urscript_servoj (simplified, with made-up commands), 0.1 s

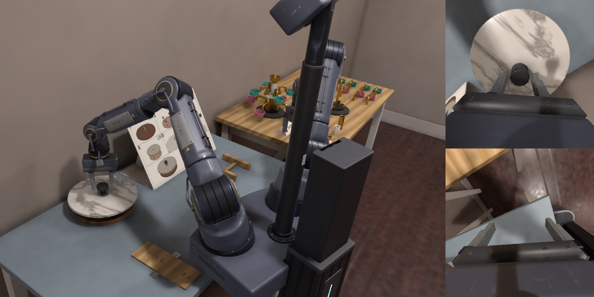R joints 31 21 -17 98 -10 48 -124, 346 -515 142, 0 0 -100, -99 11 0, 110. L joints -24 63 -60 79 38 58 115, 557 283 95, 0 0 -100, 52 85 0, 50. Torso joints 529. Base. Camera -565 805 963, 62 -61 -50, -67 -74 7
right: servoj([0.5337, 0.3660, -0.2962, 1.7060, -0.1775, 0.8390, -2.1615])
right: rq_move(0)
left: servoj([-0.4177, 1.0974, -1.0510, 1.3752, 0.6555, 1.0062, 2.0133])
left: rq_move(139)
set_torso([0.529])
set_base([0.000, 0.000, 0.0000])

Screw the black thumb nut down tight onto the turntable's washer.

left: servoj([-0.4213, 1.0958, -1.0517, 1.3812, 0.6556, 1.0005, 2.0126])
left: rq_move(185)
